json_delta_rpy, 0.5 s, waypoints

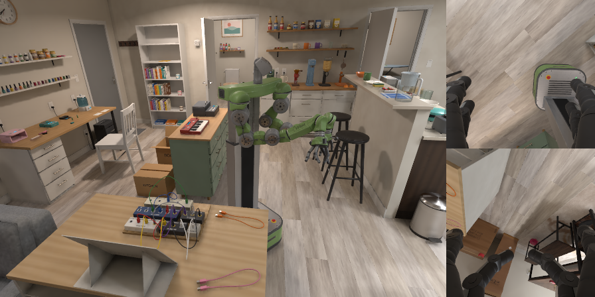R 548 38 1050, 39 -40 -83, 35 90 -27, 126, tips 18 -83 143, 18 82 143, -18 18 147, -18 -18 146. L 363 386 944, 0 0 -100, 0 -100 0, 126, tips 18 74 147, 18 -74 147, -18 -74 147, -18 74 147. Base. Camera 1282 -1185 1775, -74 52 -43, 59 81 -4

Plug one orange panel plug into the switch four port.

{"right": {"position": {"x": -58.6, "y": -186.1, "z": -64.5}, "rotation": {"roll": -29.2, "pitch": 16.0, "yaw": 11.2}, "thumb": {"thumb_x": 0.0, "thumb_y": -0.1, "thumb_z": 0.0}, "index": {"index_x": 0.0, "index_y": 0.2, "index_z": -0.1}, "middle": {"middle_x": 0.0, "middle_y": -0.1, "middle_z": 0.0}, "ring": {"ring_x": 0.0, "ring_y": 0.1, "ring_z": 0.0}}, "left": {"position": {"x": 0.0, "y": 0.3, "z": 0.0}, "rotation": {"roll": 0.1, "pitch": -0.1, "yaw": 0.0}}}
